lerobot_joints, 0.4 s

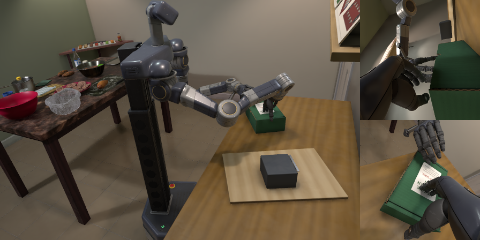R joints 13 72 -60 49 90 -88 -64, 562 -27 100, -5 -4 -100, -13 99 -4, 96, tips 15 -8 124, 21 101 126, 4 105 125, -13 102 122, -28 100 104. L joints 69 19 -64 92 105 -63 -141, 522 113 120, 85 -45 -25, 33 85 -42, 24, tips 15 -25 125, 21 -64 125, 4 -64 126, -12 -65 121, -28 -67 109. Torso joints 600. Base. Camera 343 -1227 752, -18 86 -48, 98 14 -11
{"right_j1.pos": 12.5, "right_j2.pos": 72.5, "right_j3.pos": -60.5, "right_j4.pos": 49.4, "right_j5.pos": 90.3, "right_j6.pos": -87.7, "right_j7.pos": -64.5, "right_grip.pos": 100, "right_thumb_x.pos": 14.8, "right_thumb_y.pos": -8.5, "right_thumb_z.pos": 124.1, "right_index_x.pos": 20.9, "right_index_y.pos": 101.4, "right_index_z.pos": 125.6, "right_middle_x.pos": 3.6, "right_middle_y.pos": 104.7, "right_middle_z.pos": 125.3, "right_ring_x.pos": -12.7, "right_ring_y.pos": 101.9, "right_ring_z.pos": 121.6, "right_little_x.pos": -27.7, "right_little_y.pos": 100.4, "right_little_z.pos": 104.4, "left_j1.pos": 68.6, "left_j2.pos": 19.2, "left_j3.pos": -64.1, "left_j4.pos": 92.4, "left_j5.pos": 105.4, "left_j6.pos": -63.4, "left_j7.pos": -140.7, "left_grip.pos": 25, "left_thumb_x.pos": 14.8, "left_thumb_y.pos": -24.6, "left_thumb_z.pos": 124.6, "left_index_x.pos": 20.7, "left_index_y.pos": -63.8, "left_index_z.pos": 125.0, "left_middle_x.pos": 3.5, "left_middle_y.pos": -64.1, "left_middle_z.pos": 125.5, "left_ring_x.pos": -12.5, "left_ring_y.pos": -64.7, "left_ring_z.pos": 121.4, "left_little_x.pos": -27.6, "left_little_y.pos": -66.6, "left_little_z.pos": 109.4, "t1.pos": 600.3, "forward.pos": 0.0, "left.pos": 0.0, "turn_left.pos": 0.0}

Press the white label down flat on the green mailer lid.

{"right_j1.pos": 11.7, "right_j2.pos": 72.7, "right_j3.pos": -61.4, "right_j4.pos": 48.3, "right_j5.pos": 89.4, "right_j6.pos": -88.0, "right_j7.pos": -64.2, "right_grip.pos": 100, "right_thumb_x.pos": 14.8, "right_thumb_y.pos": -8.5, "right_thumb_z.pos": 124.6, "right_index_x.pos": 20.9, "right_index_y.pos": 101.4, "right_index_z.pos": 125.7, "right_middle_x.pos": 3.5, "right_middle_y.pos": 102.6, "right_middle_z.pos": 126.2, "right_ring_x.pos": -12.6, "right_ring_y.pos": 102.1, "right_ring_z.pos": 121.6, "right_little_x.pos": -28.0, "right_little_y.pos": 101.7, "right_little_z.pos": 103.7, "left_j1.pos": 74.0, "left_j2.pos": 20.0, "left_j3.pos": -64.0, "left_j4.pos": 96.4, "left_j5.pos": 99.7, "left_j6.pos": -64.4, "left_j7.pos": -126.4, "left_grip.pos": 21, "left_thumb_x.pos": 15.1, "left_thumb_y.pos": -29.0, "left_thumb_z.pos": 124.7, "left_index_x.pos": 20.6, "left_index_y.pos": -63.9, "left_index_z.pos": 125.0, "left_middle_x.pos": 3.5, "left_middle_y.pos": -64.3, "left_middle_z.pos": 125.6, "left_ring_x.pos": -12.5, "left_ring_y.pos": -64.0, "left_ring_z.pos": 121.7, "left_little_x.pos": -27.2, "left_little_y.pos": -65.9, "left_little_z.pos": 109.4, "t1.pos": 599.8, "forward.pos": 0.0, "left.pos": 0.0, "turn_left.pos": 0.0}
